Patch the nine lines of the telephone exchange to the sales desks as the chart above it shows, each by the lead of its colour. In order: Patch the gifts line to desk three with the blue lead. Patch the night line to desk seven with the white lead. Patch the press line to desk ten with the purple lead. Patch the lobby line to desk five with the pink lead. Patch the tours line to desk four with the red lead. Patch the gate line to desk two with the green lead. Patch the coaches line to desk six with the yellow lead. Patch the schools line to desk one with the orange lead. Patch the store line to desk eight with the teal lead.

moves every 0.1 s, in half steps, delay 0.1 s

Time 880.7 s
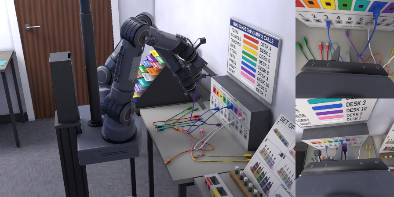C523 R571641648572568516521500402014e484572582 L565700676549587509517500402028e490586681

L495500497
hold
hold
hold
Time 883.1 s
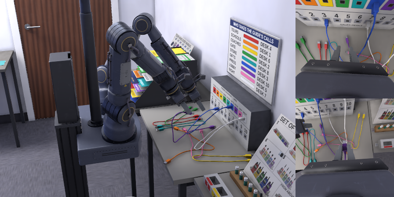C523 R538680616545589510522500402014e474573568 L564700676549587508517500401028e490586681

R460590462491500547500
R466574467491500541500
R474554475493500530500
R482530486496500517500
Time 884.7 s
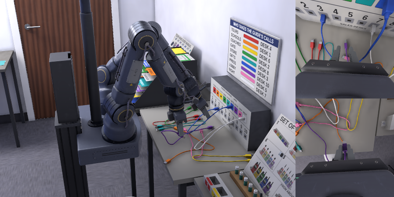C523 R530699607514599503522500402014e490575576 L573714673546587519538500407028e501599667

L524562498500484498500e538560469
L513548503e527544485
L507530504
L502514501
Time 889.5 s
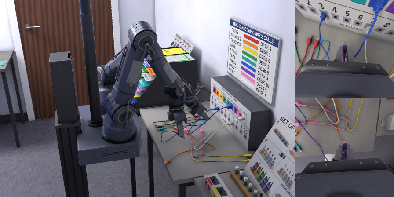C523 R530699607513599503522500402014e490575576 L567704667557578526541500409012e486597646

R500498502 L461418501504500524500
R509496504501494496500 L462446513508502541500
R522494507502486491500 L460478522513504556500
R548488511505472486500 L459492526517508562500
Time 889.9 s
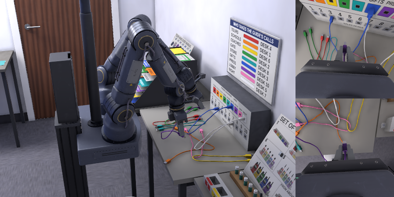C523 R532698608516599505526500404014e490576576 L560693669535589530538516409012e488586673

R572482518508462480500 L458494524521512563500
R589478522512458473500 L459492526526516560500
R603474527516460470500 L460492530534518556500
R609472528517472469500 L462488531538522547500
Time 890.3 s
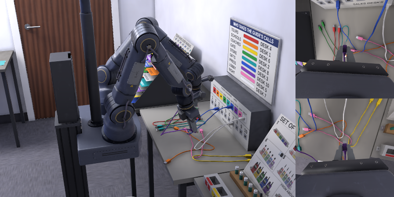C523 R551694613530594519553501415014e494578572 L551691674500589546514545412012e495591676

R611470525519486469500 L465486533540528540500
R613470525519506469500 L467482534545532533500
R606472522520522471500 L471482534547532524500
R595474521516532474500 L475482533544532514500
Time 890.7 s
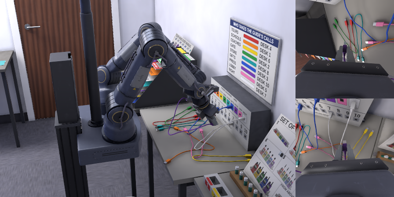C523 R575689618549582530552501414014e502581573 L545688681493569572482570431012e497595667

R581478514511536477500 L478484530538530503500
R573482512507536478500 L480484527534530496500
R566508509506534480500e529518631 L480482527538534489500
R553538506504530483500e542538618 L480478527543538480500
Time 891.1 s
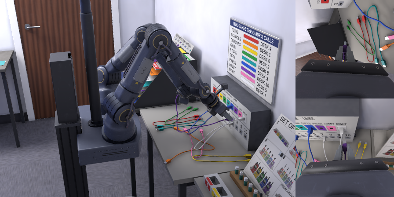C523 R591687620567571521529501404014e507582597 L541684687513546588471586459012e492594658

R531566503502518489500e554552590 L479478525541538472500
R513582503e557558561 L477478524537536465500
R504586501501502498500 L478478521532532462500
R505578503 L480482519524528464500
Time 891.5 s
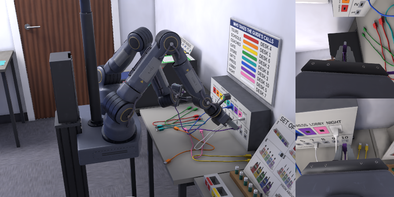C523 R596703620572568516522500402014e518594611 L537680692544514589487599491012e484598643

R511552504 L485486514516520474500
R515528505 L490490509510512483500
L495494503504504491500
R500500502
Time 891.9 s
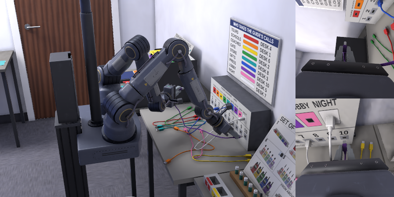C523 R599711621572567516522501402014e524600614 L535678694554499584500600501012e482603636

hold
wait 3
L497500503
hold
hold
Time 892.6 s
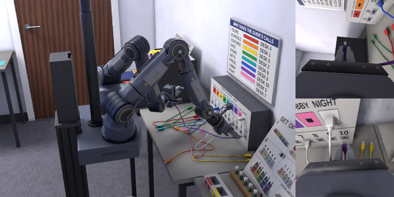C523 R599711621572567516522501402014e524600614 L535678694554499584501600500012e482603636

R500498500 L496500501
R507500503
R515502503500500502500
R519502504
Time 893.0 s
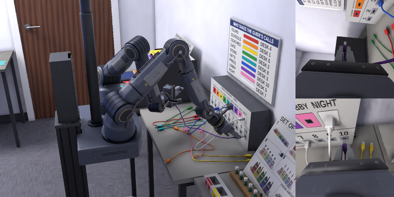C523 R600711621572568516521501402014e524601613 L534678694554499584501600500012e482603636

R520502506
R520500506500500498500
R520498506
R524498507501500496500
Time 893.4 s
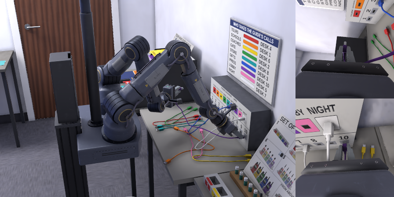C523 R604712622571568516521501402014e526602613 L534678694554499584501600500012e482603636

R524498507
R522498505
hold
hold
hold
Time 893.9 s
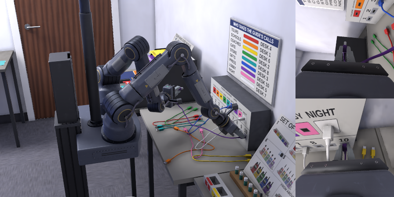C523 R605712622572568517522501402014e527603612 L534678694554499584501600500012e482604636

hold
R507498503
R498496500
hold
R498496500500500498514
hold
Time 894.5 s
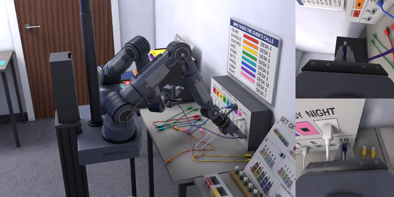C523 R605712622572567517522501402014e526603613 L535678694554499584500600500012e482603636

hold
hold
hold
hold
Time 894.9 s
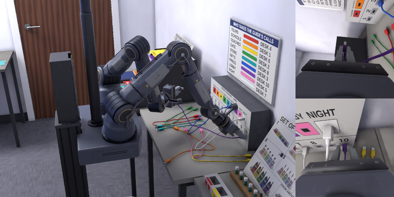C523 R605712622573567517522501402028e526603613 L535678694554499584501600500012e482603636

R490492500
R479482497 L500500500
R461464493 L506500492
R446450488 L516502480
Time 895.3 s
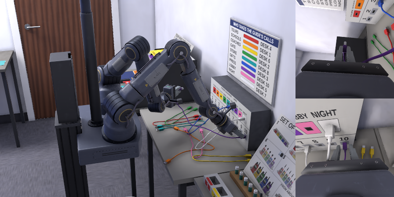C523 R601708621573567517522501402028e523599612 L535678694554499584500600500012e482604635

R433438487 L534504461
R427432484 L552508443
R428428482500500502500 L564512430500502500500
R439424477497500507500 L571512424
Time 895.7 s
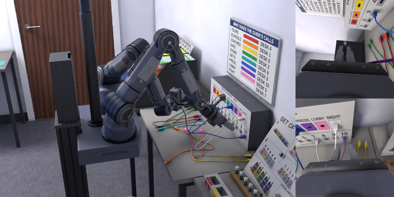C523 R587694618572567517522501402028e509585606 L546680682553500585500600500012e485608634

R468420468494500520500 L572512422502504500500
R495420462491500531500 L574512421
R508422457492500535500 L574512421
R507428461491500531500 L574512419
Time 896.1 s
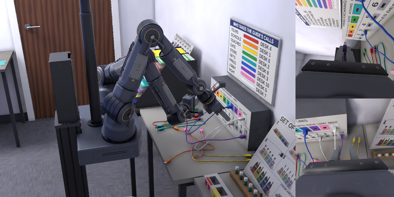C523 R584678610559580514522501402028e495576589 L561683665554499584501600501012e490618631

R504446472493500522500 L572512422
R501464487495500514500 L574514423500504500500
R501484494497500507500 L576522437
L574528456
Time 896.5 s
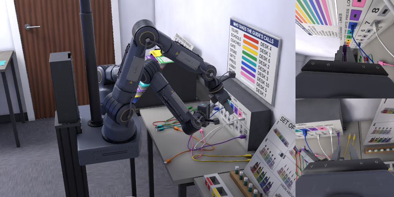C523 R584670606549587511522500402028e493575584 L577686649555499584500600501012e496633629

L568524484
L561518504
L548510513
L533504511
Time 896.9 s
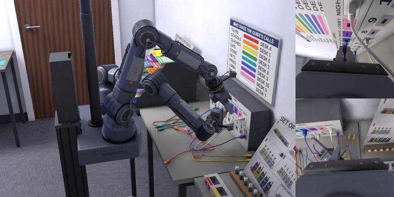C523 R584670606549587511522500402028e493575584 L591691648555499583500600501012e503647632

L515498505
L503498503
L499498502
hold
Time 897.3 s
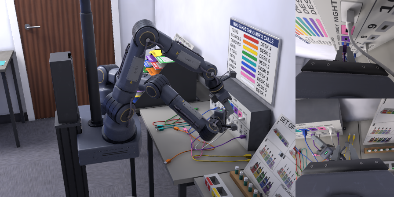C523 R584670606549587511522500402028e493575584 L593691649556499583500600501012e504648633

hold
hold
R497496503
hold
hold
R499498502
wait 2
L503498503500498498500
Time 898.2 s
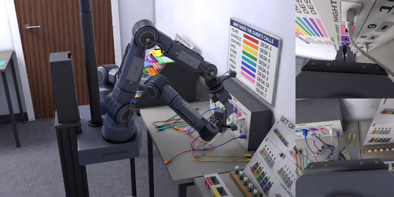C523 R584670606549587511522500402028e493575584 L593691649556499583500600501012e504648633

L508500506500496498500
L512502507
L512500507498498500500
L512498507
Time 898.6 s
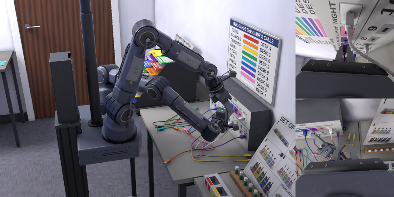C523 R585670606549587511522500402028e493575584 L595692649554499584501600501012e505653635

L510498508
L508498506
hold
hold
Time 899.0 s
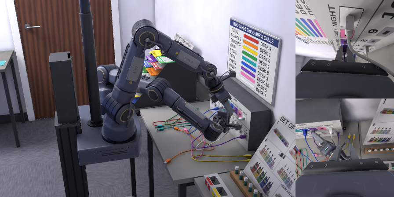C523 R584670606549587511522500402028e493575584 L596691650553500585500600500012e506654636

L500498502500504500500
L494498499500508500500
hold
L496498501
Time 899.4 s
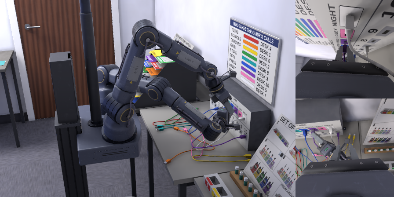C523 R585670606549587511522500402028e493575584 L596692650556499583500600500012e505651635

L503498503
L505498505
L505498503
hold
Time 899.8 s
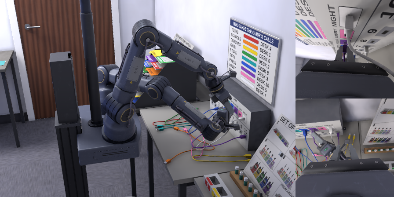C523 R584670606549587511522500402028e493575584 L597692650556500583500600500012e506652635

hold
L508496506
L514496507500502498500
L520496508500504498500
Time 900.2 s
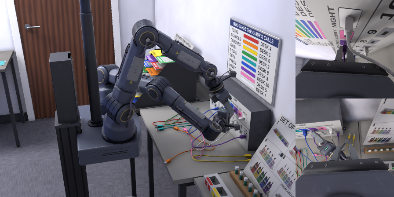C523 R584670606549587511522500402028e493575584 L598692650556500583500600500012e506653636

L521496510
L520496508500504500500
hold
hold
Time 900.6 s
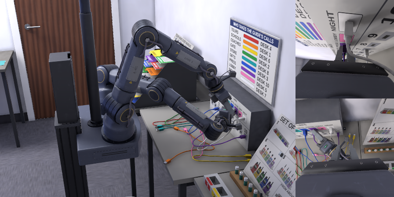C523 R584670606549587511522500402028e493575584 L599692650556500583500600500012e507655637

L503498503
L497498503
L496498501
L496498501500502500516
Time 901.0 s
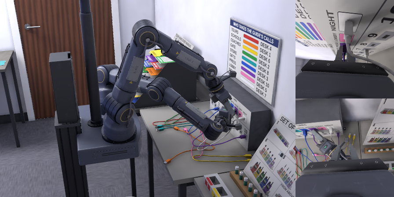C523 R585670606549587511522500402028e493575584 L599692650557500582500600500012e506653636

hold
hold
hold
hold
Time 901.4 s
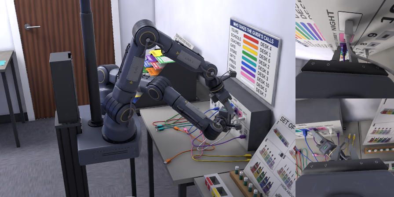C523 R585670606549587511522500402028e493575584 L599692650558500582500600500028e506652636

hold
R496494507500494500500
R495486515500484500500 L496498501
R494476528500470500500 L490498492
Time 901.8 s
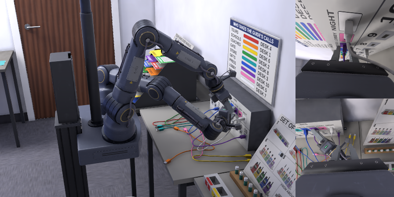C523 R584669608548587513527500404028e492575582 L599692650558500581500600500028e506652636

R493468539500458500500 L483496481
R491462547500448500500 L468484468
R489458552500442500500 L453470464500498498500
R488456554500438500500 L443450474493490497500
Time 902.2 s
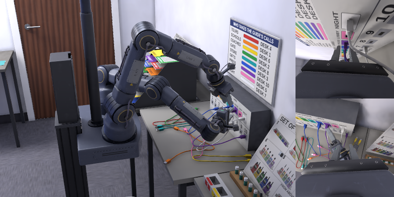C523 R583662617540587529559500419028e493576576 L593689644558499582501600500028e502648632

R488456556500436500500 L439442492485482497500e485430497
R488456556500438500500 L445464511472470494500e503454512
R488458552500440500500 L456496521465460490500
R486456553500438500500 L458512524460452487500
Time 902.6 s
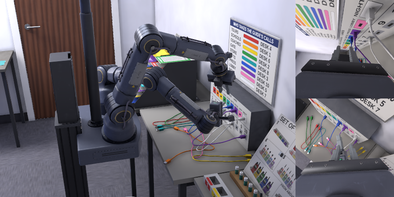C523 R581653628523587544589500454028e497579575 L582682644541513590507598483028e501639633

R487458550500440500500 L458518524461454482500
R486460546500444500500 L458516524462454478500
R487466540502450501500 L458518522464454476500
R490476529502464501500 L460522522465456475500
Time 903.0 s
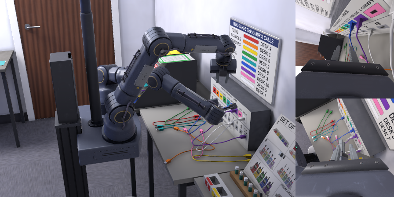C523 R578645637503587550600500493028e505582577 L574686649513535593530588463028e506639638

R494484518500478500500 L457524520467456473500
R494490510 L456526521468454470500
R495496503500498500500 L456526521472454468500
L456528523474454467500
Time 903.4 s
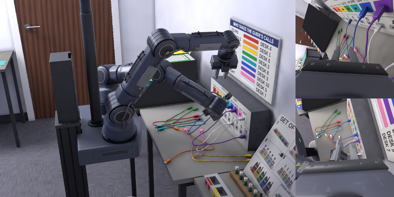C523 R578643640498587550600500503028e508583578 L565692653494554584560569459028e508630645

L456528523475454465500
L454530523477452464500
L456528521480454466500
L456528521480452466500
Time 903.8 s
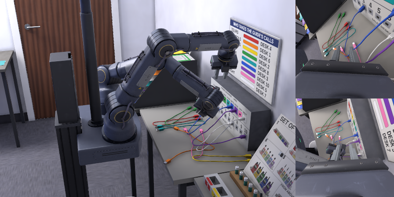C523 R578643640498587550600500503028e508583578 L556698657484570570586544475028e508618653

L456528523481452463500
R499498502 L458528524483452463500
L458528522485454462500e483452535
L464524521490458465500
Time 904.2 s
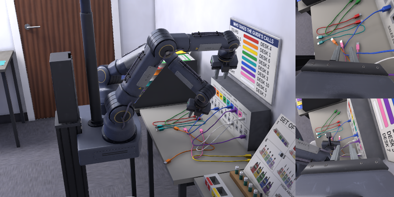C523 R578643640498587550600500503028e508584578 L548705662483582554598518504028e504607660

L469520517493462469500
L477514514496472476500
L484508510499482486500
hold
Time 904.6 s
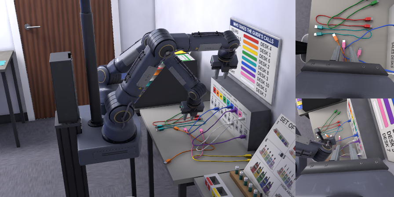C523 R578643640498587550600500503028e508584578 L543708665487586549597501524028e501602661

L497500503500498498500
hold
L498498500
hold
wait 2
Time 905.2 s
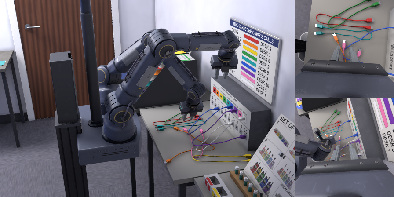C523 R578643640498587550600500503028e508584578 L543708665487587548597500525028e501602661

L498498500
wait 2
L499508502500496498500
L497520505500492498500
L494540510500490500500
L493556514500492500500
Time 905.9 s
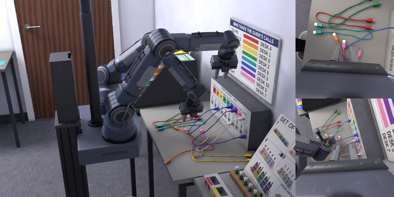C523 R578643640498587550600500503028e508584578 L543711665486587548596499529028e503604661

L492562518
L492556518
L493542514
L496526509
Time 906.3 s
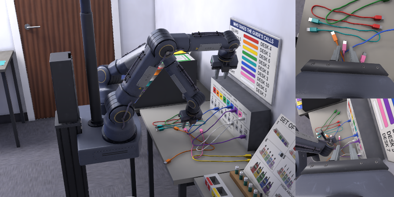C523 R578643640498587550600500503028e508584578 L541724668485587548595500531028e507611659

L497512505
hold
hold
L498498500500500500472
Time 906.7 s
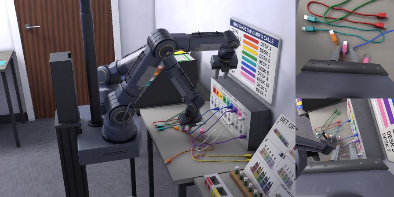C523 R578643640498587550600500503028e508584578 L541726669485587548595499531028e507612659

hold
hold
hold
hold
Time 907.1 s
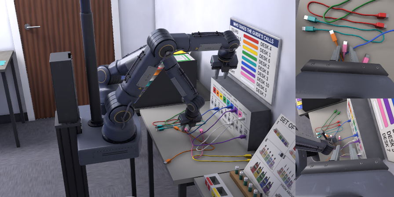C523 R578643640498587550600500503028e508584578 L541726669485587548595500531021e507612659

hold
hold
hold
R493510506 L496488501
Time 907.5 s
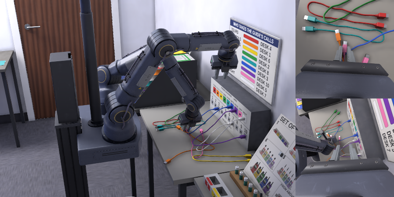C523 R578643640498587550600500503028e508584578 L541726669485587548595500531014e507612659

R490526511 L495472503
R481550517 L492448508500506500500
R477572524 L487430515500516500500e469442526
R470586530 L484438528500536500500
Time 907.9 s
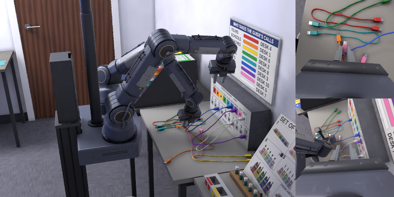C523 R575653643498587550600500503028e508584578 L540717671487587548597500526014e503604662

R468598532 L484454539500554500500
R468600532 L483474543500560500500
R468598532 L485486541500560500500
R467600532 L487492540502556500500
